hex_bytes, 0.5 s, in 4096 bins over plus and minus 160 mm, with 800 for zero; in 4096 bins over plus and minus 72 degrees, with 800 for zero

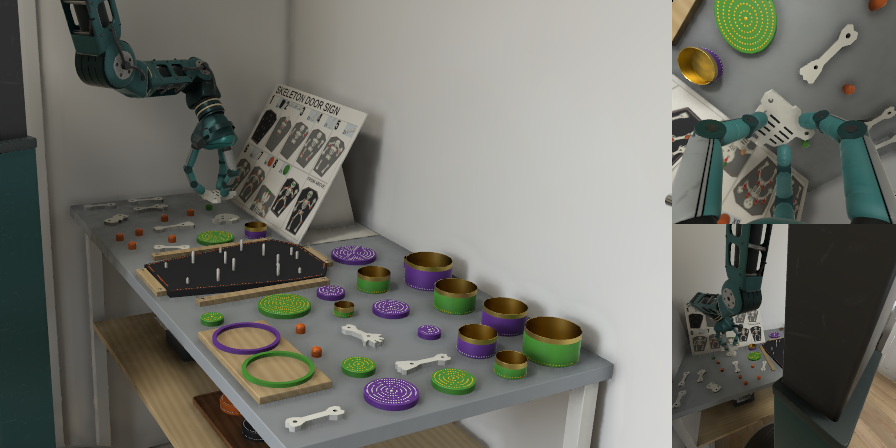R -245 516 1855, 0 100 1, -73 0 68, 44, tips 0 -31 152, 25 14 151, -27 15 152. Base. Camera 593, 1 30 95, 100 -4 0

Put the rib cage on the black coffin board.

93B4988057DE782CCECDF800800800800800800800800800800800800
